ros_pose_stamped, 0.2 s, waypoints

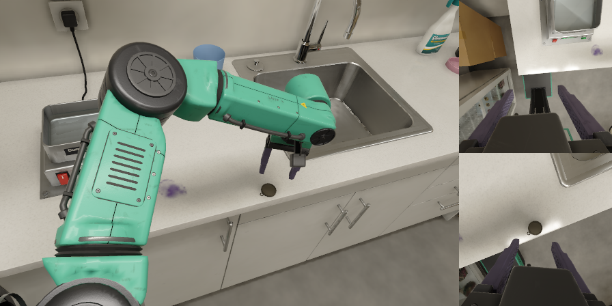R 345 -575 101, 5 -2 -100, -47 -88 0, 58. L 391 -6 374, 0 0 -100, 0 -100 0, 80. Camera -20 -260 674, 59 -30 -75, -34 -94 11
right_pose: {position: {x: 0.3450, y: -0.5755, z: 0.1009}, orientation: {x: 0.970, y: -0.242, z: 0.029, w: 0.005}}
right_gripper: {position: 0.0580}
left_pose: {position: {x: 0.3914, y: -0.0060, z: 0.3742}, orientation: {x: -1.000, y: 0.000, z: 0.001, w: 0.001}}
left_gripper: {position: 0.0800}

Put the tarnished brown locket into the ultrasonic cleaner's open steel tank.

right_pose: {position: {x: 0.3532, y: -0.5782, z: 0.0675}, orientation: {x: 0.970, y: -0.242, z: 0.034, w: 0.008}}
left_pose: {position: {x: 0.3912, y: -0.0060, z: 0.3742}, orientation: {x: -1.000, y: 0.000, z: 0.001, w: 0.000}}
